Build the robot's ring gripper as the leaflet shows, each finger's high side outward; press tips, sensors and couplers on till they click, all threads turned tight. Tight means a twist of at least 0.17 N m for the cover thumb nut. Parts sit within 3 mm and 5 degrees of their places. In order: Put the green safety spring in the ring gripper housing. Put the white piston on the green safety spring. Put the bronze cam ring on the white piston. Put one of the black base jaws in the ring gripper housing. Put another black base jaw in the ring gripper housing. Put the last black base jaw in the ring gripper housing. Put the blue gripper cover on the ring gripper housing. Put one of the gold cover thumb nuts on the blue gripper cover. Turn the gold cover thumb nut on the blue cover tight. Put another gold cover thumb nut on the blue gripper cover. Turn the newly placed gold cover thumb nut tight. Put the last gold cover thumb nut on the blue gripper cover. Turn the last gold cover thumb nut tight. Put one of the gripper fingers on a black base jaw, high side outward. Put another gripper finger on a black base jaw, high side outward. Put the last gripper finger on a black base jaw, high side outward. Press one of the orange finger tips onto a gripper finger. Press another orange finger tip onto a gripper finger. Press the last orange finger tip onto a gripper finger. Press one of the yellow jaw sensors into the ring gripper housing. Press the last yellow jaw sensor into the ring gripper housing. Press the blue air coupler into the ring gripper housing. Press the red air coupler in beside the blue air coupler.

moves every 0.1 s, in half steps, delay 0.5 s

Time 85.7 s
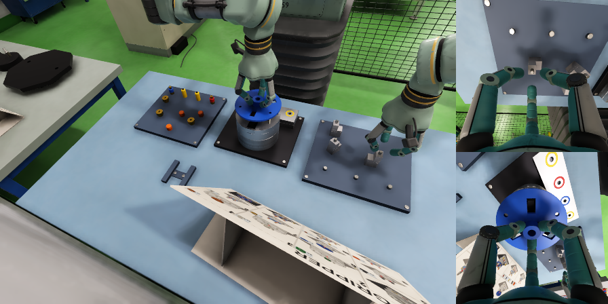C553 R505607375500600500600500510023t500479646i517510646m484509646e448555416 L582624341500600500401500485032t500524646i521488646m480488646e647562370

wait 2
R498500502500502500500
R498502500500504500500
R498506500
R500508500
R500512502
R500514502
R500520502
R498524502
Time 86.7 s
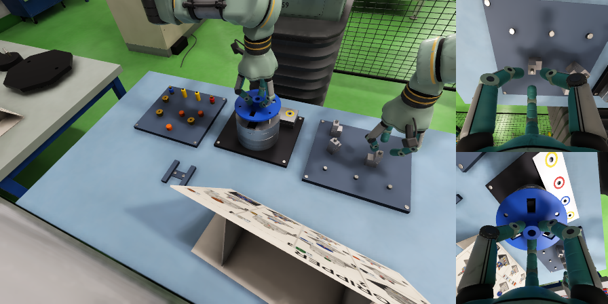C553 R505608375500600500600500509023t500479646i517510646m484509646e448555416 L582624341500600500401500485032t500524646i521488646m480488646e647562370

R498526504i479486487m519488489
R498524504
R500516504
hold
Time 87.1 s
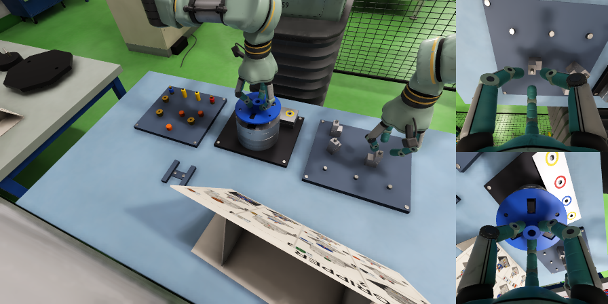C553 R505611375500600500600500508023t500479646i517510646m484509645e448557416 L582624341500600500401500485032t500524646i521488646m480488646e647562370

R500502504
hold
hold
R498498504t500513494i484489491m515491492
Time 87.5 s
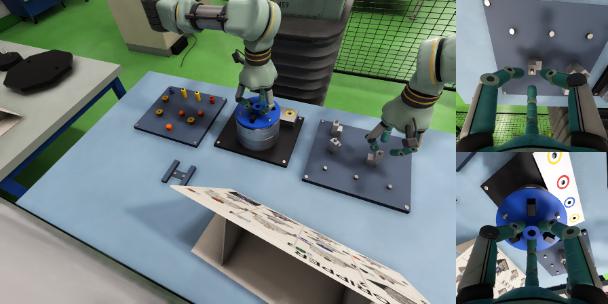C553 R505615375500600500600500508023t500479646i517510646m484509646e448560416 L582624341500600500401500485032t500524646i521488646m480488646e647562370

Rt500504499i494496498m505497498
Rt500499500i501500500m499500500
Rt500498500i502501500m498501500
Rt500497500i503501500m498501500
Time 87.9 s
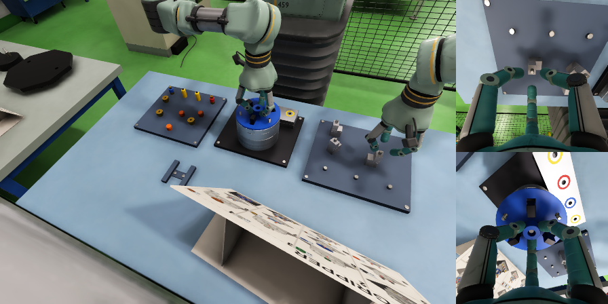C553 R505615375500600500600500508025t500478646i518510646m483510646e448560416 L582624341500600500401500485032t500524646i521488646m480488646e647562370

Rt500497500i503501500m498501500
hold
Rt500500499
Rt500499500i502501500m498502500
Ri502502500m497502500
R500494502
R500478502
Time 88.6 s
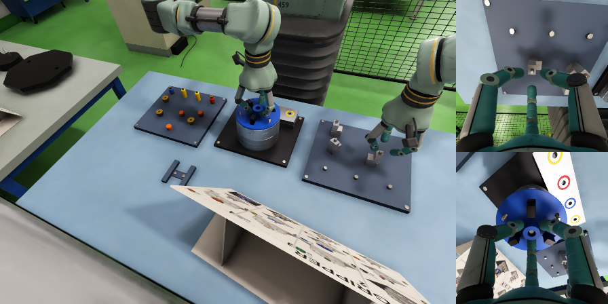C553 R505615375500600500600500508033t500475646i521512647m480511646e448560416 L582624341500600500401500485032t500524646i521488646m480488646e647562370

R496460504
R480446509500490500500
R459444516500478500500
R437462524500464500500
R423486529500454500500
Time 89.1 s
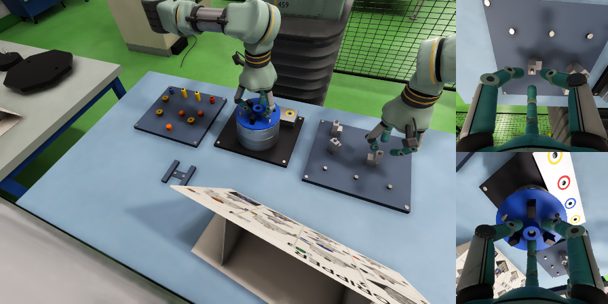C553 R505615375500600500600500508037t500474646i523513647m477513646e448560416 L582624341500600500401500485032t500524646i521488646m480488646e647562370

R415508531500450500500
R411518531500448500500
R409524531500448500500
R409524533500448500500
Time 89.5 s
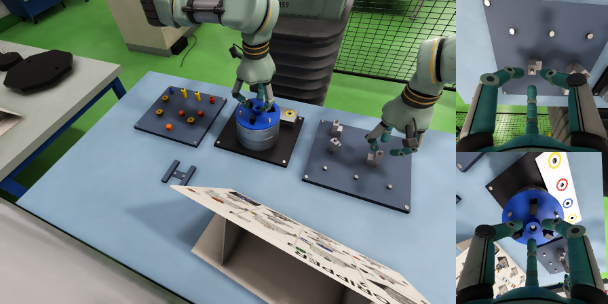C553 R501607376500600500599500517037t500474646i523514647m477513646e444554418 L583624341499600500401500485032t500524646i521488646m480488646e647562370

R409526533500448500500
R411526533500448500500
R411526533500446500500
R411526531500446500500
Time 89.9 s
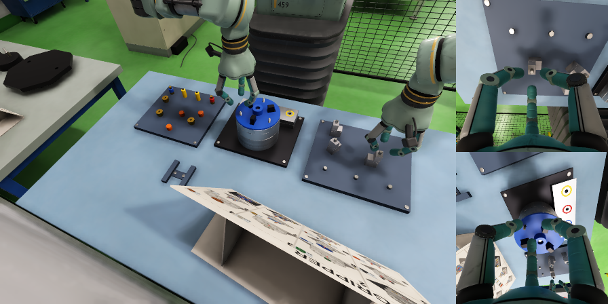C553 R487609380500600500590500543037t500474646i523514647m477513646e434553427 L582624341500600500401500485032t500524646i521488646m480488646e647562370

R409526531500446500500
R409526531500448500500
R411526531500450500500
R417526531500452502500
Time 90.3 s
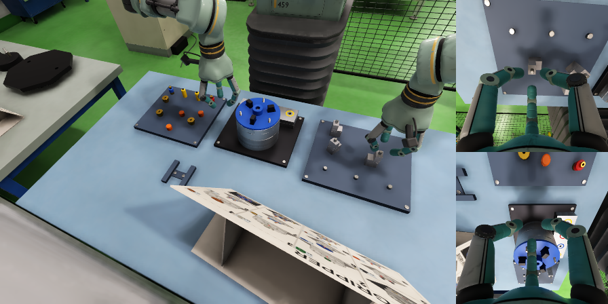C553 R475613384500600500577500563037t500474646i523514647m477513646e426554437 L582624341500600500401500485032t500524646i521488646m480488646e647562370

R431528527500458502500
R445528520500468502500
R464520513500480500500
hold
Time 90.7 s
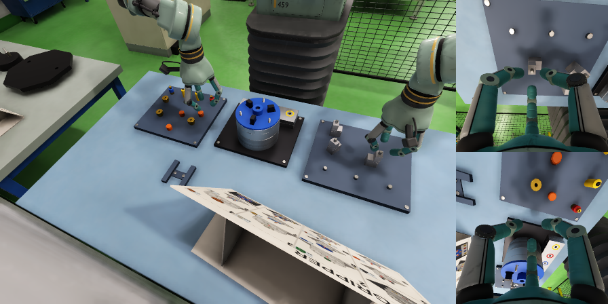C553 R461618389500600500556500583037t500474646i523514647m477513646e419554447 L582624341500600500401500485032t500524646i521488646m480488646e647562370

hold
hold
hold
hold
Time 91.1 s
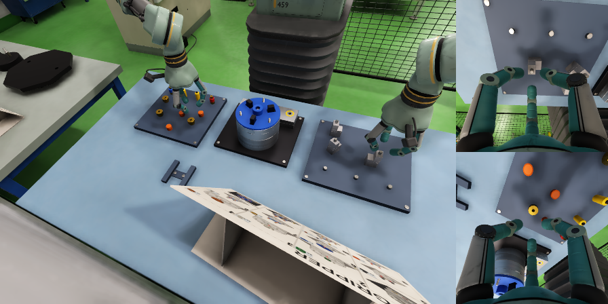C553 R451622392500600500537500593037t500474646i523514647m477513646e416555454 L582623341500600500401500485032t500524646i521488646m480488646e647562370

hold
hold
R502498502
hold
hold
